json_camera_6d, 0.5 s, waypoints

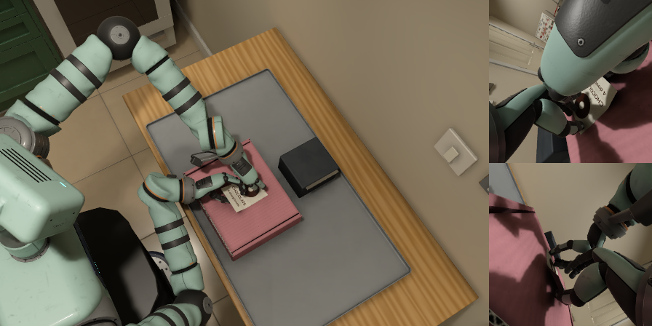R -23 79 1177, 67 46 58, 71 -61 -35, 30, tips 12 15 103, 18 57 105, 4 58 105. L 21 45 1204, 23 22 95, -66 -68 32, 19, tips 13 -23 105, 18 -55 105, 4 -56 105. Base. Camera 1192, 1 -41 -91
{"right": {"position": [-0.023, 0.079, 1.177], "rotation": [-0.197, -0.647, 0.736, 0.713, -0.610, -0.345], "gripper": 0.030, "thumb": [0.012, 0.015, 0.103], "index": [0.018, 0.057, 0.105], "middle": [0.004, 0.058, 0.105]}, "left": {"position": [0.021, 0.045, 1.204], "rotation": [-0.712, 0.702, 0.012, -0.662, -0.678, 0.318], "gripper": 0.019, "thumb": [0.013, -0.023, 0.105], "index": [0.018, -0.055, 0.105], "middle": [0.004, -0.056, 0.105]}, "base": [0.000, 0.000, 0.000]}

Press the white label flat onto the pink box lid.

{"right": {"position": [-0.020, 0.077, 1.176], "rotation": [-0.198, -0.647, 0.736, 0.715, -0.609, -0.344], "gripper": 0.030, "thumb": [0.013, 0.016, 0.105], "index": [0.017, 0.058, 0.106], "middle": [0.004, 0.058, 0.105]}, "left": {"position": [0.020, 0.046, 1.208], "rotation": [-0.715, 0.699, 0.012, -0.661, -0.683, 0.310], "gripper": 0.022, "thumb": [0.013, -0.023, 0.104], "index": [0.018, -0.060, 0.107], "middle": [0.004, -0.056, 0.105]}, "base": [0.000, 0.000, 0.000]}
